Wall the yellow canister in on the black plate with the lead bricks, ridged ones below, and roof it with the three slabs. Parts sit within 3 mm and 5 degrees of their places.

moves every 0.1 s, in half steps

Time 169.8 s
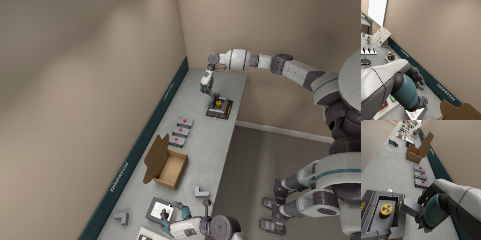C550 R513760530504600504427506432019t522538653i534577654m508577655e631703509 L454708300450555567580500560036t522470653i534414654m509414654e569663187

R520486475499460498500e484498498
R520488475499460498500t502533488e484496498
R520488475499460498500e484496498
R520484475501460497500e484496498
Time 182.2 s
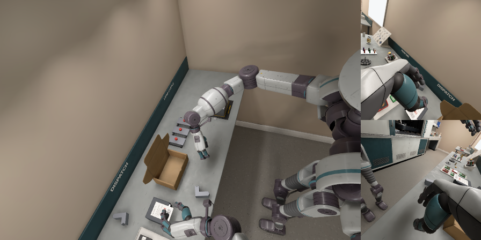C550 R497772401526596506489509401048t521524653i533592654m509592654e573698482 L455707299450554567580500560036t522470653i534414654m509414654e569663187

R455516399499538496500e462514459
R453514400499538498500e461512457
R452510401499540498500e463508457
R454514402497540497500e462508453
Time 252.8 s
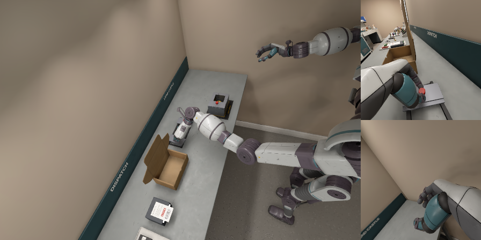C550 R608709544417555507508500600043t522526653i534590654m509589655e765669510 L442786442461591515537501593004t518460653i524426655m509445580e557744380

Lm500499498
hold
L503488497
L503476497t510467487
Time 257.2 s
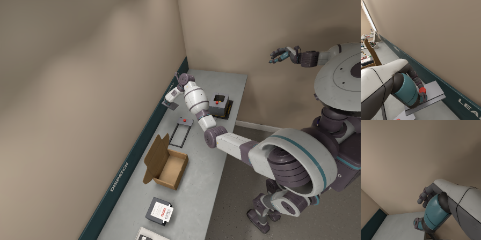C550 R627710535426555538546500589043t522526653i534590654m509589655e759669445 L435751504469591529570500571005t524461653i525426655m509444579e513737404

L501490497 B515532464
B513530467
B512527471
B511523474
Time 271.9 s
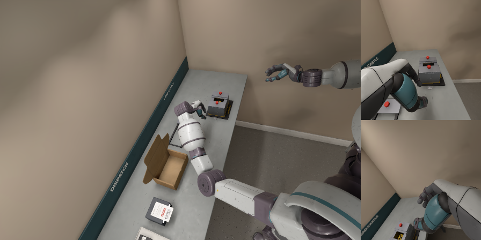C550 R608709491421555527532500595043t522526653i534590654m509589655e750669419 L498753464544590498494501400021t522471653i522414655m509445593e500735335

R500502500 L459520499498472490500
L456518503500468489500
L456520503502466488500
L455522501502464488500
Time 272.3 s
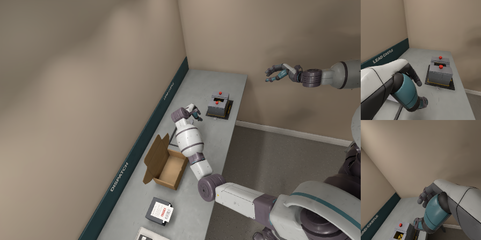C550 R607710491421555527532500595043t522526653i534590654m509589655e750669419 L490757465550586507514500401022t521472654i522413655m509445593e500739331

L455520501503464490500
L455520501503462490500
L457522500504462490500
L459522499506464489500
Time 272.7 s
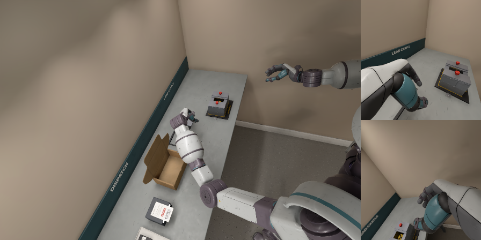C550 R608710491421555527532500595043t522526653i534590654m509589655e750669419 L480761466553581525543500410022t521472654i522413655m509445593e501744325

L457522500507464491500
L458520502507464491500
L460520501507464491500
L461522500507464491500
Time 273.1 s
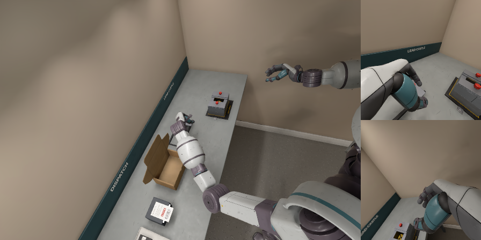C550 R608710491421555527532500595043t522526653i534590654m509589655e750669419 L471765466550576542564500423022t521472654i522413655m509445593e504750321

L460522501508462493500
L460522501508462493500
L461520500509462494500
L461522500509464494500
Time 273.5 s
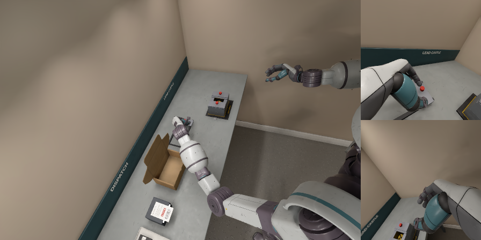C550 R607710491421555527532500595043t522526653i534590654m509589655e750669419 L461769467541570559582500443022t521472654i522413655m509445593e509756318

L464522502509466496500e520520490
L465522503509468496500e508512488
L465518503507474497500e507508497
L467518503506482498500e513506506
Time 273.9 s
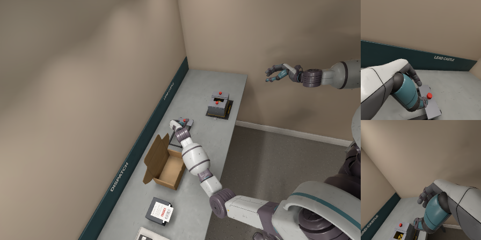C550 R607710491421555527532500595043t522526653i534590654m509589655e750669419 L453773467530565570592500461022t521472654i522413655m509445593e512759317

L479512502504490499500e509502507
Le505500502
hold
hold
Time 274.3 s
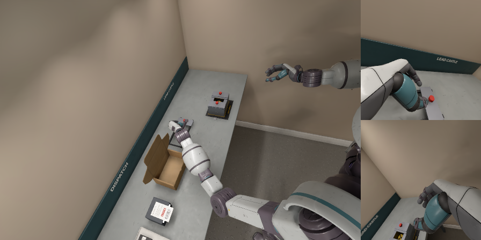C550 R608710491421555527532500595043t522526653i534590654m509589655e750668419 L451774468528564571593500463022t521472654i522413655m509445593e513759318

hold
hold
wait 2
L496500501
hold
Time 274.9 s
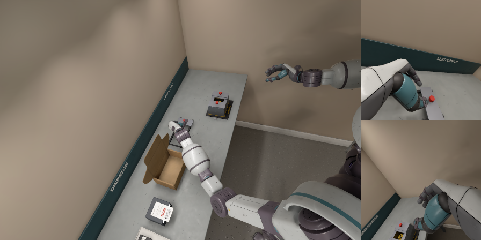C550 R608710491421555527532500595043t522526653i534590654m509589655e750669419 L451774468528564571593500463022t521472654i522413655m509445593e513759318

hold
hold
L507506519e492492507
L516514535e487484516
L520528546e499484529
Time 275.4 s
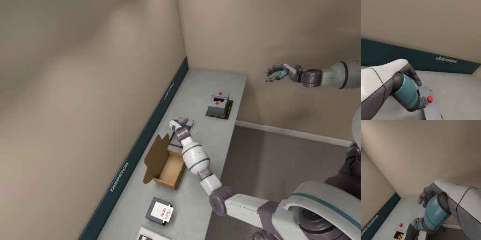C550 R608710491421555527532500595043t522526653i534590654m509589655e750669419 L452775471528564571593500463022t521472654i522413655m509445593e512757320

L519538546499498503500e512488536
L519546542e519490537
L516544535e518492534
L510536524500500500500e515494526
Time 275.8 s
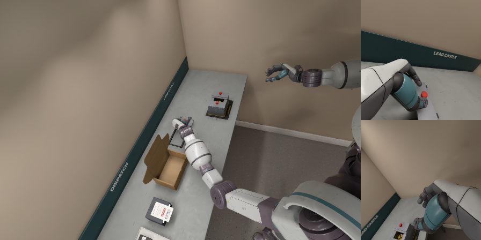C550 R608710491421555527532500595043t522526653i534590654m509589655e750669419 L456784480527565571593500464022t521472654i522413655m509445593e514754327

L509530518
L504516509
hold
L500500500
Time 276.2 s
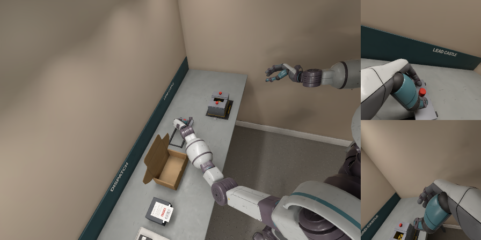C550 R607709491421555527532500595043t522526653i534590654m509589655e750669419 L457788483527565571593500464022t521472654i522413655m509445593e516754330

Lt500496500i500502500
Lt500493500i501506500
hold
Lt500494500i501506500
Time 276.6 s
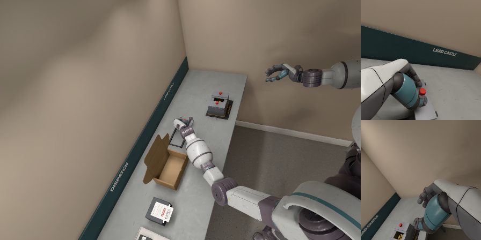C550 R608710491421555527532500595043t522526653i534590654m509589655e750669419 L457788483527565571593500464016t521467654i523416655m509445593e516754330

Lt500494500i500505500
Lt500498499i500505500
Lt500500499i500505500
Li501506500
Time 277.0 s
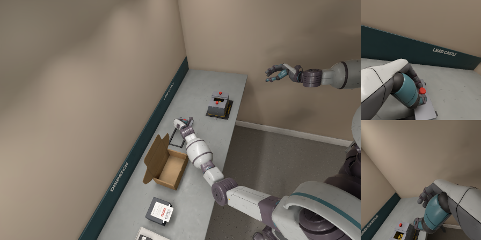C550 R608710491421555527532500595043t522526653i534590654m509589655e750669419 L457788483527565571593500464009t521463654i523422655m509445593e516754330

Li501506500
Lt501487497i502511496m500500498
Lt503474492i504522491m500501496
Lt504464486i506531485
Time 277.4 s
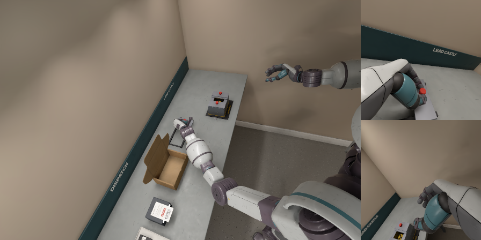C550 R607710491421555527532500595043t522526653i534590654m509589655e750669419 L457788483527565571593500464007t521463653i524426655m509445592e516754330

Lt504466487m500500496
Lt504466487m500500496
L500496500m500500496
L500494500m500500496
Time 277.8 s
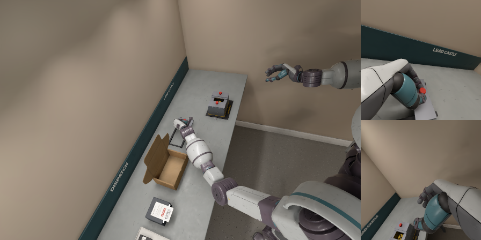C550 R607710491421555527532500595043t522526653i534590654m509589655e750669419 L457788483527565571593500464005t521461653i524426655m509446586e516754330

L500492500
L500488500i506532485m500500496
L500486500
L499486498m500500496
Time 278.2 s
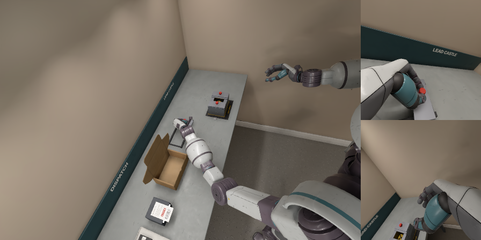C550 R607710491421555527532500595043t522526653i534590654m509589655e750669419 L457787483528565571593500464005t520461653i524426655m509446582e516754330

hold
hold
L499492498t508467487m500499499
L499490498
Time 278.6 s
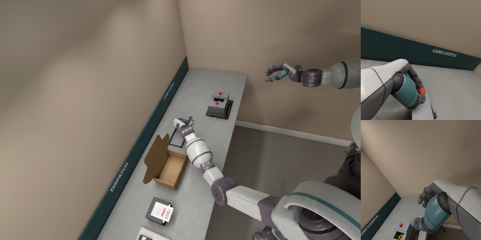C550 R607709491421555527532500595043t522526653i534590654m509589655e750669419 L457786483528565571593500464005t518461652i525426655m509445579e516754330

L501480497
L501468497
L503452497t510467487
L506440498
